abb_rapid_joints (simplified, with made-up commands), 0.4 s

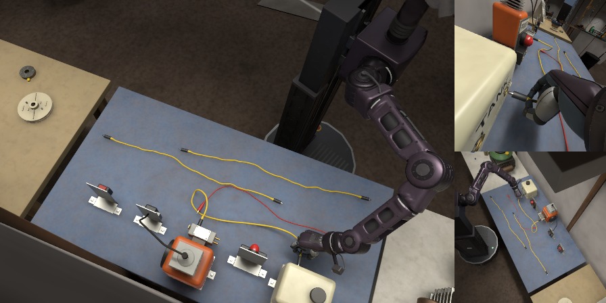R joints 107 24 129 92 1 30 -49, 242 -592 51, 6 -33 -94, -98 -19 1, 0, tips 13 30 91, 16 44 92, 6 38 53, -8 36 48, -18 35 43. Torso joints 637. Base. Camera 179 -891 1197, -27 32 -91, 74 68 2
MoveAbsJ [107.4,24.2,129.4,91.8,1.1,29.6,-48.9], v10, fine, tool0;
g_MoveTo 0.0;
Set_thumb [13.2,29.9,90.7];
Set_index [15.8,44.0,91.8];
Set_middle [5.7,37.6,52.8];
Set_ring [-8.2,36.3,47.6];
Set_little [-18.0,34.7,43.2];
Set_torso [637.1];
Set_base [0.0,0.0,0.0];

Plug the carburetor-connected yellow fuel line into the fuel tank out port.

MoveAbsJ [107.1,24.6,129.5,91.5,1.1,29.5,-48.9], v10, fine, tool0;
Set_thumb [15.2,33.9,88.7];
Set_index [16.8,40.0,89.8];
Set_middle [5.7,37.6,54.3];
Set_ring [-8.2,35.3,48.1];
Set_little [-18.0,34.7,44.2];
Set_base [0.0,0.1,0.0];
